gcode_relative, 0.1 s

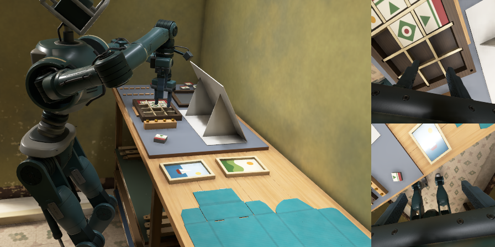R 398 -124 1176, 0 0 -100, 0 -100 0, 110. L 361 374 945, 0 0 -100, 94 -34 0, 55. Base. Camera 508 -1411 1590, -1 92 -38, 100 5 8

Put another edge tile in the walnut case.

T2 G91 G1 X1.9 Y-24.0 Z-0.3 A-0.1 B-0.3 C-6.5 S55.2
